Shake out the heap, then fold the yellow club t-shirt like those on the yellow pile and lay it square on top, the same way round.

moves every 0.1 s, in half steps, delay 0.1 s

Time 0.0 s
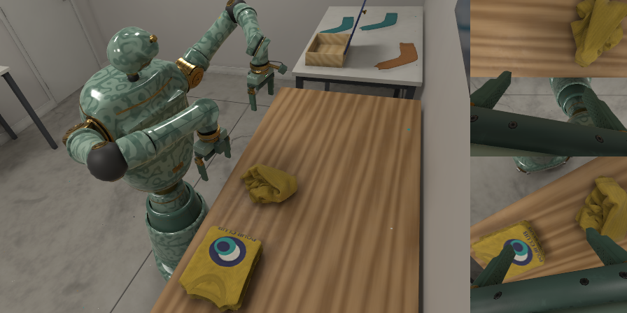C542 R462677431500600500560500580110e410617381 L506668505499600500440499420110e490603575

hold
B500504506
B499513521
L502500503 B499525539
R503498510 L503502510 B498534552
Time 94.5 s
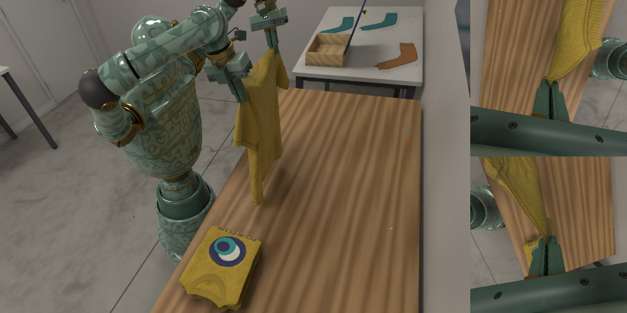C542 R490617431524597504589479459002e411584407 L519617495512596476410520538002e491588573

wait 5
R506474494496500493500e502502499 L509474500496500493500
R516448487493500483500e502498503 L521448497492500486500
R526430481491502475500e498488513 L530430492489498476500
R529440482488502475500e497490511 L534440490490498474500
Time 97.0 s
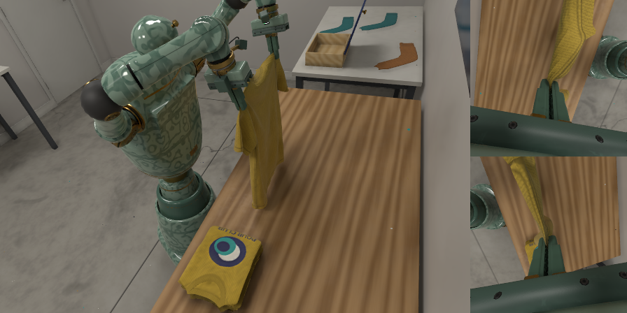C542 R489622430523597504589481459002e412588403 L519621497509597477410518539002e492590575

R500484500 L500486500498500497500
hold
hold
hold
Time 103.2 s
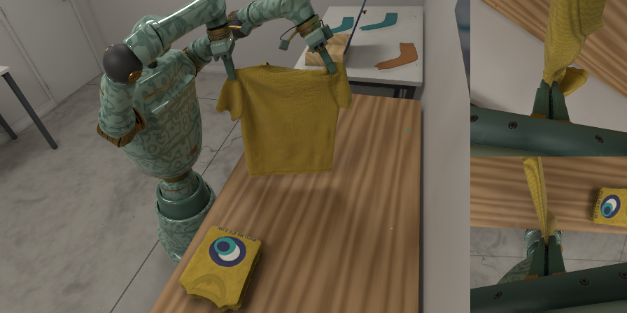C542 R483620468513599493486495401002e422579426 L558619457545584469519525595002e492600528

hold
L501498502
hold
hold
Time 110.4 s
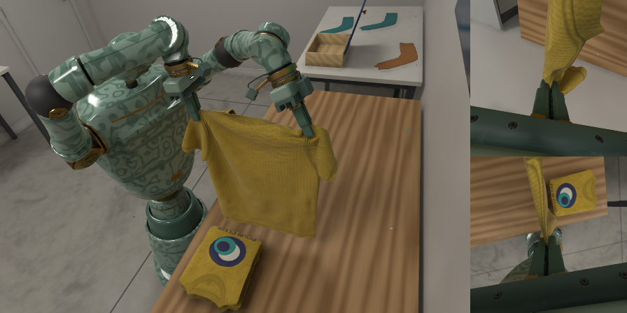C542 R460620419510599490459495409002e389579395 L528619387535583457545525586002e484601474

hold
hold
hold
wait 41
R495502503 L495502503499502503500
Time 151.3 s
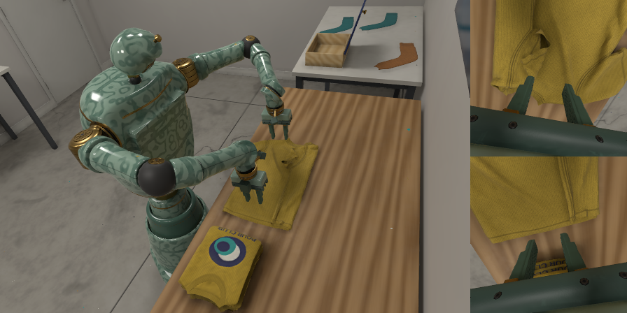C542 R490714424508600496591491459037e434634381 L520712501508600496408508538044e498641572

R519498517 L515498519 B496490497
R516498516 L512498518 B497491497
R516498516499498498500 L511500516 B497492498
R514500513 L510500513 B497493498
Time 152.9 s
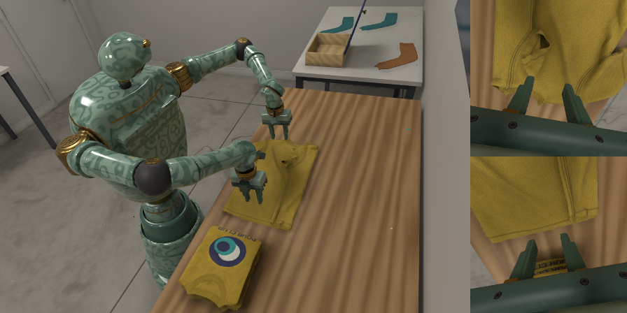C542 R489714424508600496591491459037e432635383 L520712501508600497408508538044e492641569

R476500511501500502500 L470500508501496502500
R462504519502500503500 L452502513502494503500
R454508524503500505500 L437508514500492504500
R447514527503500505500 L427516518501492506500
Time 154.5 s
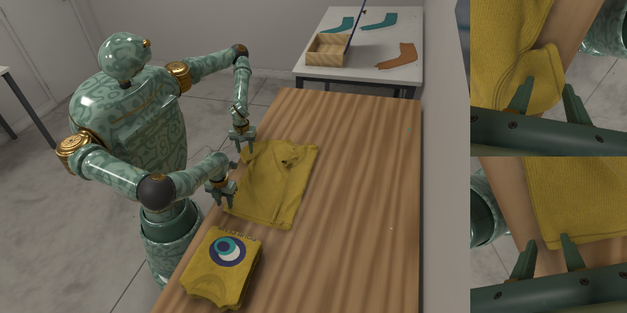C542 R460734438500600500591500459037e431646381 L482734511500600500403500524044e486650577

R500498500
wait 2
R498510501 L497510499
R496522500 L496522500
R497524499 L497524499
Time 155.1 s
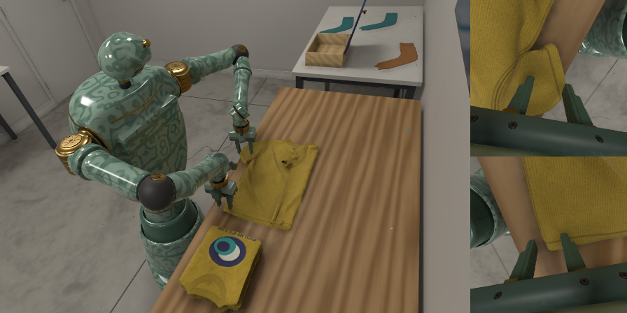C542 R460736438500600500591500459037e431648381 L482736511500600500403500524044e487650576

R499518498 L500518500
R500512500 L498510501
R498508501 L498506501
hold
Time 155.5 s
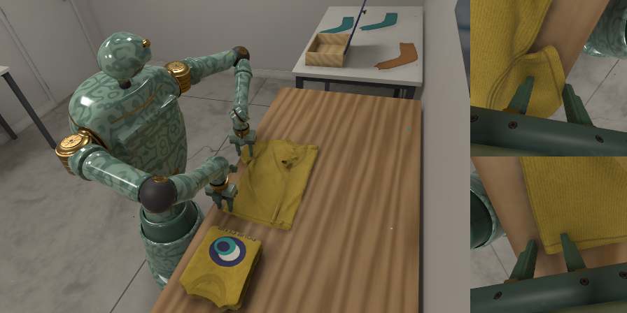C542 R460738438500600500591500459036e431649381 L481739510500600500403500525044e487651575

L500502500500500500497
L500502500500500500490
hold
L503504501500500500509
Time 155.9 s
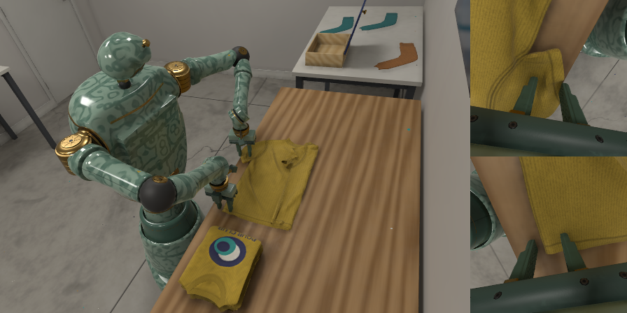C542 R460738438501600500591499459037e431649381 L481739510500600500403500525034e487652575

hold
hold
hold
R502506499501500502493 L504502500500500500491
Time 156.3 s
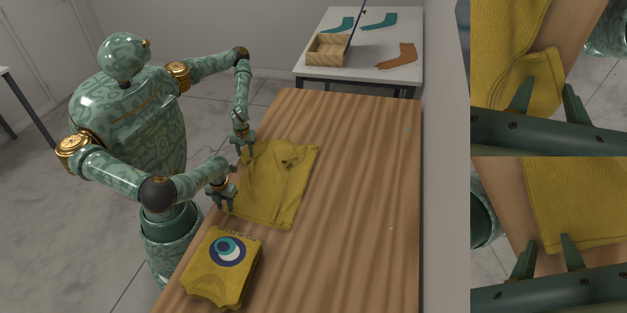C542 R460738438501600500591499459037e431649381 L481739510500600500403500525043e487652575

R503506498501500502485 L508502498500500500490
R505504497 L511502499500500500490
R504504495501500502493 L511504499500500500490
R507504496 L512504498500500500490
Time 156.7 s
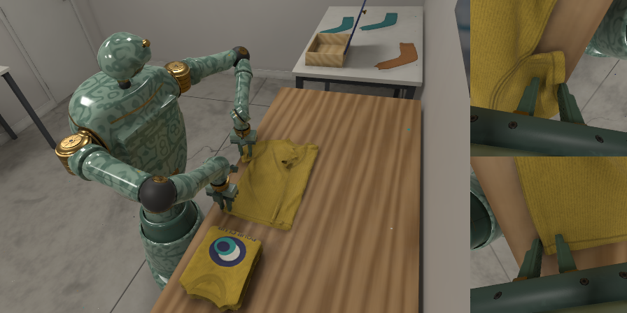C542 R461738437501600500591499459015e431649381 L483739510500600500403500525024e487652575

R507504496500500500494 L512504498499500498490
R509504495 L511504496499500498490
R508504493498500501495 L510504497500500500493
R509504495 L512504498
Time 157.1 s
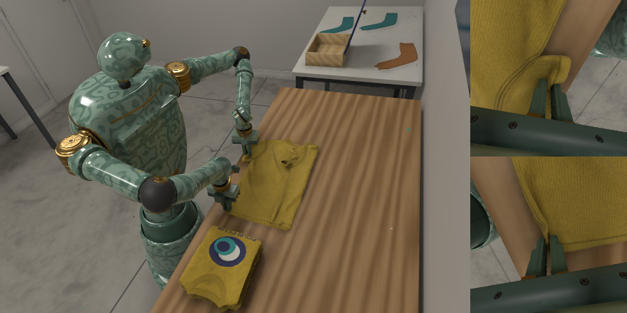C542 R463738437501600500591499459003e431649381 L485739510500600500403500525005e488651575

R507504496500500500500 L512504498500500500495
hold
hold
L502502499
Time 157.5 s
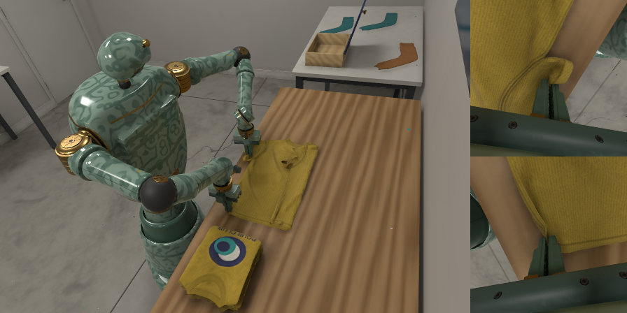C542 R464738436501600500591500459002e431649381 L486739509500600500403500524003e488651574

R501504497
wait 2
R502500499501500502500 L502494499
R502494499502500503500 L503486498499502503500
R503484498501500506500 L505472497501506506500
R505476497501500506500 L509460495503506510500
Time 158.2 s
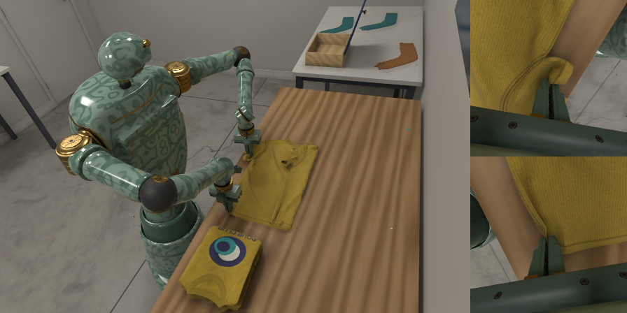C542 R464738436499600501591501459002e431649381 L487737509499600500403499525003e488651574

R507472496504500507500 L515456494503506510500
R509474495504500507500 L520458491503508510500
R512476493504500507500 L525460488502508508500e513476486
R515478494504500507500 L529466486502506508500e515478482
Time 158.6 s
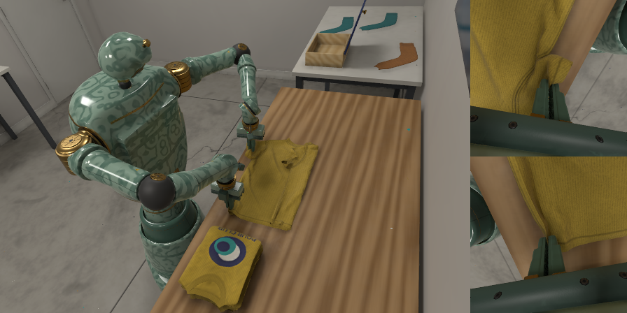C542 R466732435494600503591506459002e431646381 L490729508493600502405492530003e489648574

R517480493501500506500 L532468484502506508500
R518484492501500506500 L534472483502506508500
R518486492503500505500 L535476485502506508500
R518486492503500505500 L539480483502506508500
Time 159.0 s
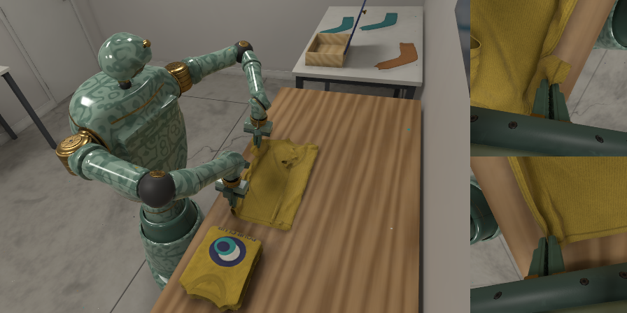C542 R470728433489599505591512459002e432644382 L498721504486599505407485534003e493643568

R520488491503500505500 L539482480502506508500
R522490490503500505500 L539486480502506508500
R522496490503500505500 L540492482502506508500
R520498491501500506500 L542496481502506508500
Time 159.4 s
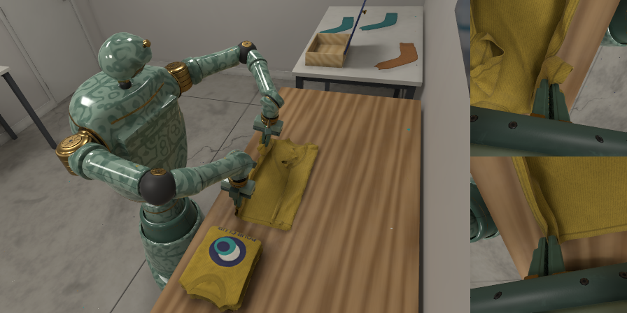C542 R474726431485599507590516460002e432644383 L505718500481598507410480537003e496642563

R520500491501500506500 L542500481502506508500
R522502490502500508500 L542502481502506508500
R521504488504500507500 L540506482502506508500
R521506488503500505500 L540512482502508508500
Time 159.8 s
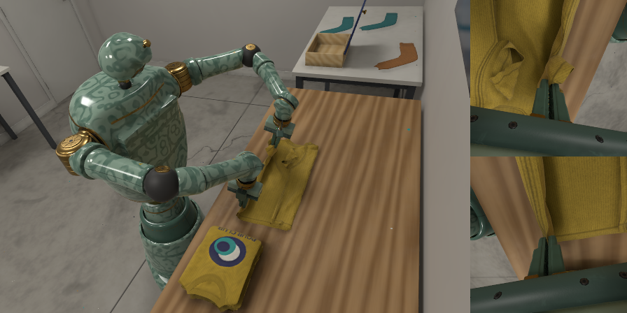C542 R479726429479597509589522460002e435646387 L515718496474596510413472541003e501642551

R520510491503500505500 L537518484502508508500
R518514492501500506500 L535524485502508508500
R515516494502500508500 L532530487502508508500
R513520495504500507500 L526534490502506508500
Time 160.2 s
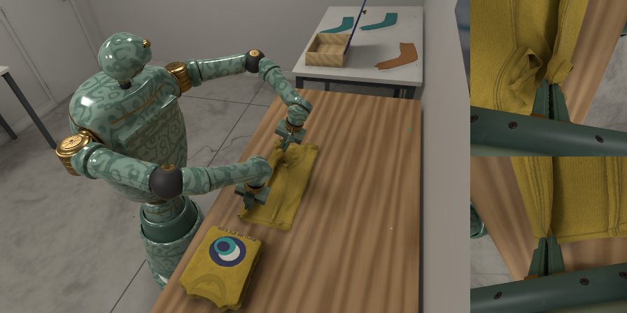C542 R483729427475596511588527461002e437650393 L524723492468594513418466546003e503646540

R509522495503500505500 L518536492502506508500
R507522496503500505500 L513538495502508508500
R503518498501500506500 L505532497501506506500
R502512499 L502522499502504503500
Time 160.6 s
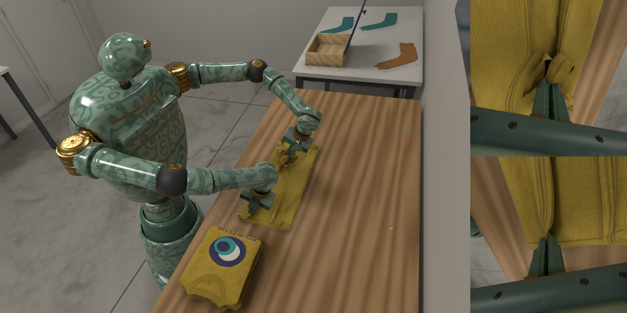C542 R485734426470594514586533461002e438655398 L528731490463591516423460549003e504651531

R498506501 L501510502
L500502500
hold
R500498500
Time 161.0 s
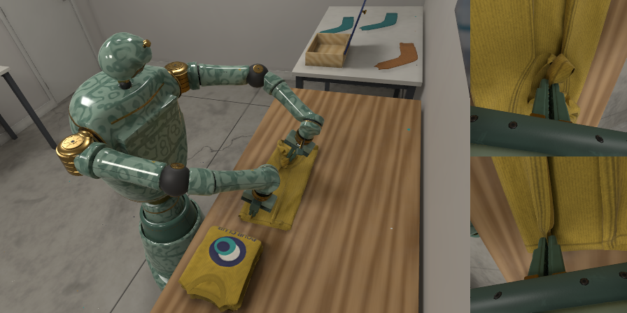C542 R485735426469594513586534461002e439655399 L528733490462591517423459549003e504652529

hold
R502500499 L498502501
R505500497 L498504501
R507500496501500502500 L498504501
R505500497501500502528 L500504500501500502521
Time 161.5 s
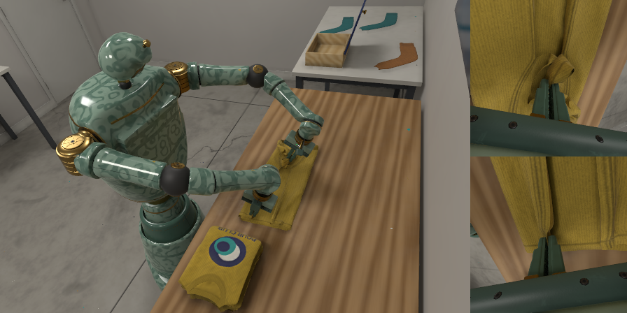C542 R486735426469594513586534461002e439656400 L528733490462591517423459549003e504652529

R506500499500500500500 L503500498
R506498499 L507494496
R507496496500500496500 L510492494
R509496495498500492500 L513494495
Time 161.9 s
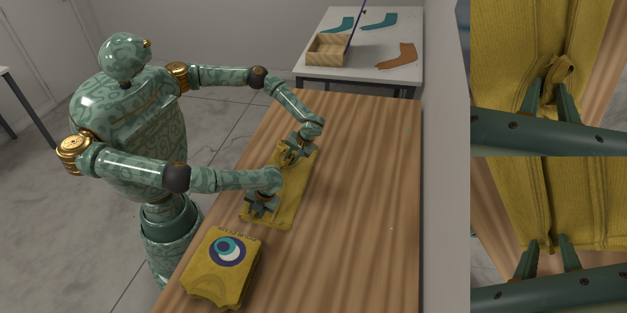C542 R488735425469594514586534461030e439657403 L529733490461591518424458549024e504653527

R516496491494500490500 L520496496
R522494490493500488500 L528494496
R527490487494500485500 L532490496
R527482487493498483500 L532484496499500498500
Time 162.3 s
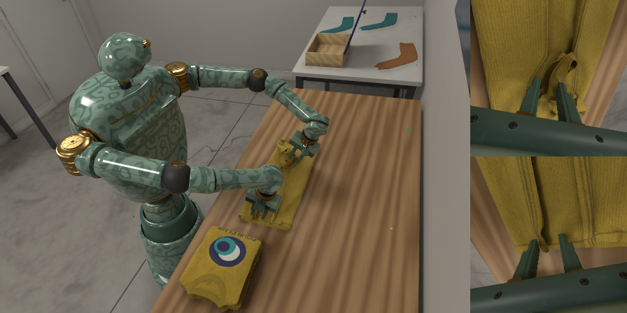C542 R491734424475596511588527460030e439655401 L533732489461590517424458549024e504654522

R516472491495494487500 L519470501497500490500
R503462496498488488500 L504458507493500483500
R493452499498484488500 L494448515490500478500
R488448500498480488504 L488444516489500476500
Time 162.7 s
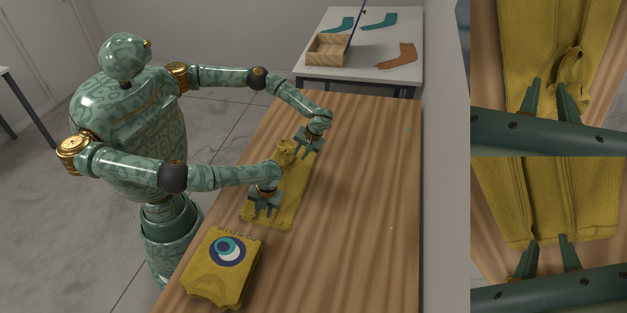C542 R495728422487599506593515465030e438647394 L538726489469594514421466550024e504647530

R486452499498476488500 L482448517490498478500
R483456498497472490500 L477454520491496480500
R479462500498472492500 L471462523492496482500
R478466501498472492500 L468466525493496483500
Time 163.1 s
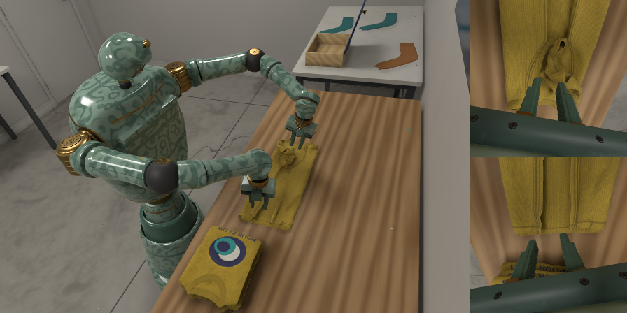C542 R492719421494600502598506480034e435640388 L534716493483598508416481551024e503641544

R479474500498476492500 L467474523494496485500
R482482501499480494500 L471482518495496487500
R489492501499488498500 L484490511
hold
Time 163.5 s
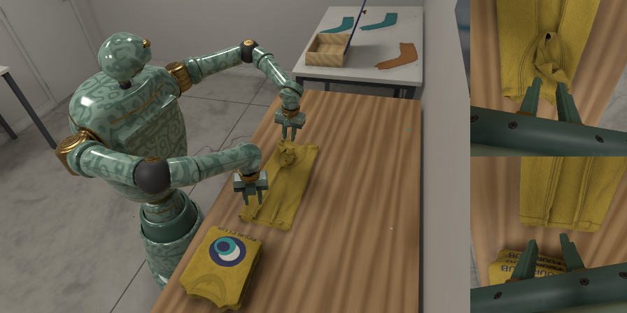C542 R488713421500600500600500498034e432634383 L528711497495600502413494549024e498639558

hold
R500498500
L497500499
L496500500500506500500
